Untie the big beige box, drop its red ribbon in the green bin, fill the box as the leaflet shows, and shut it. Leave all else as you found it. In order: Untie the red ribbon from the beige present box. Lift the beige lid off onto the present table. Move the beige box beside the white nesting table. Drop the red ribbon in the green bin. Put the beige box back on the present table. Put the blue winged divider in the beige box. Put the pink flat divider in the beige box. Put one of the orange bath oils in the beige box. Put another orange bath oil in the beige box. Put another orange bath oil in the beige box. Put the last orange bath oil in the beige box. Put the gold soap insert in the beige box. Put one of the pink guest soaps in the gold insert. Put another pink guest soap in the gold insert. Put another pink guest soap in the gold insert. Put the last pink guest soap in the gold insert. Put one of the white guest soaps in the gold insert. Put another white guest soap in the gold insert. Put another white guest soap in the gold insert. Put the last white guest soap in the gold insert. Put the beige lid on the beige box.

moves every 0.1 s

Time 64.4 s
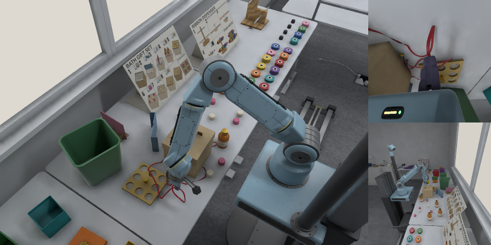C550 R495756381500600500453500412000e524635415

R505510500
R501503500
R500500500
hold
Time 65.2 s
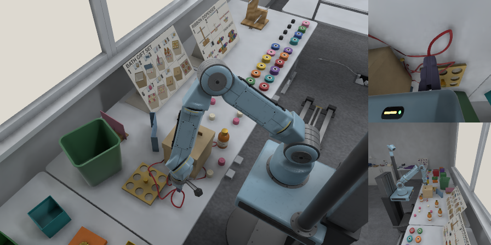C550 R496758382500600500453500412000e523636414

R500490500
R500483500
R500470501
R500458501
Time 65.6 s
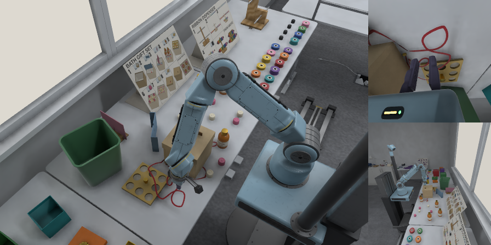C550 R496752382500600500453500412022e528631416

R502452503e529474513
R503451506e532474514
R507455516e535474515
R511460526e538475516
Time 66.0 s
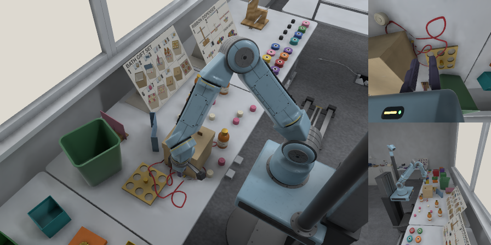C550 R498729385499600500453500412022e542619421

R515470536e538480519
R518479542
R519485545
R519487546
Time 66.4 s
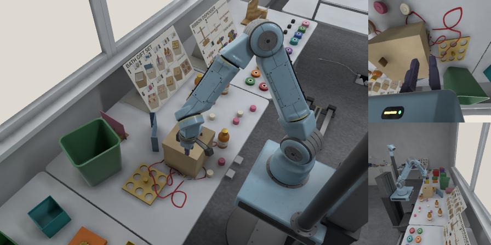C550 R505719402499600500453499412022e558611429

R519489547
R519490546e532493515
R518496543501500499500e525497515
R516504537
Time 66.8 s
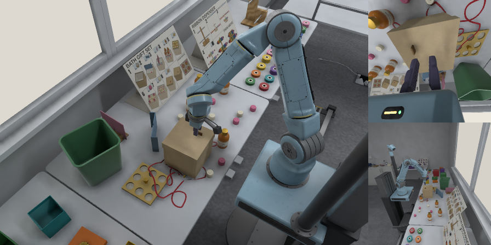C550 R512715420499600500453499412022e572608435

R509511522
R504513509500500500500
R500510501
hold
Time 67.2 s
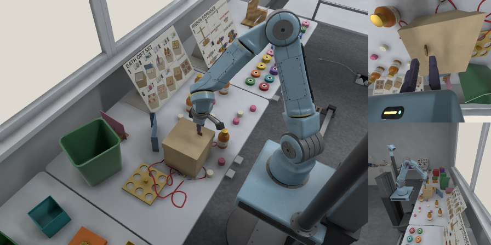C550 R516719428500600500453500412022e572610439

hold
hold
hold
R501507501500502500500
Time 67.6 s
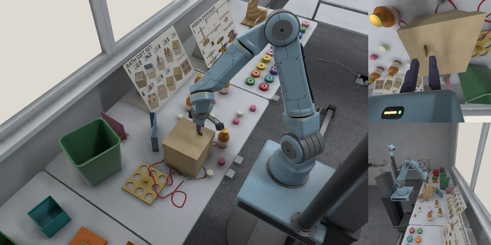C550 R516720428500600500453500412022e572610438

R501514502500504500500
R501519502
R501518501500501500500
R502513502
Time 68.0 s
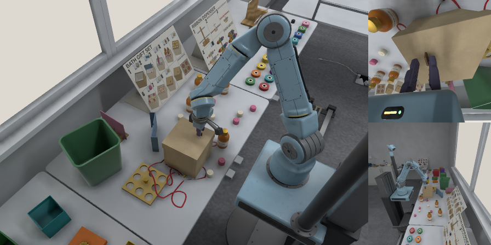C550 R516727429500600500450500414022e567613440

R502507503
R501503502
hold
hold
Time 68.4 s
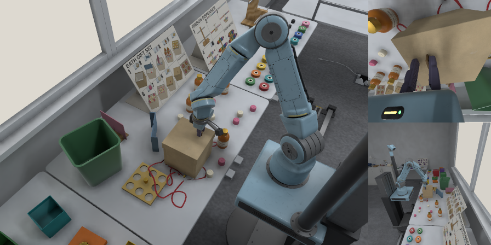C550 R517729429500600500450500414022e566613441

R500500500500500500478
hold
hold
hold
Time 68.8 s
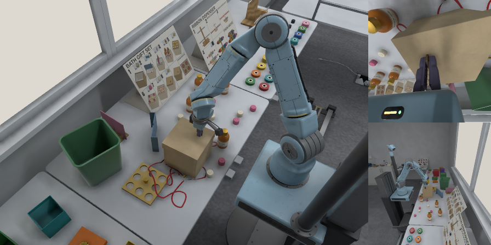C550 R517729429500600500450500414005e566613441

hold
hold
hold
hold
R500492500
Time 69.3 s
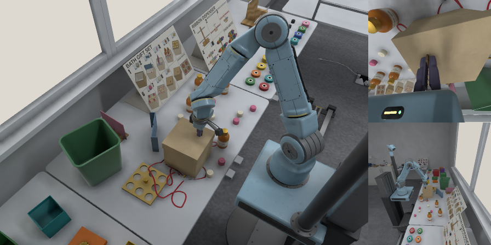C550 R517729429500600500450500414004e566613441

R500482499
R500469496e521487491
R497461490e523484485
R493470475e509488482
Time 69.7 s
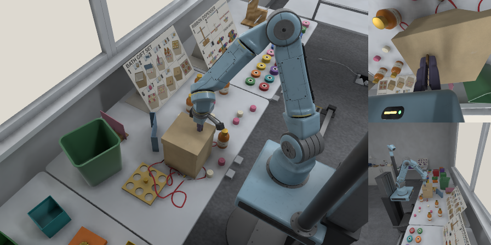C550 R516716427500600500450500414004e574608436

R488487459
R485500451
R485505449499500500500
R485508450
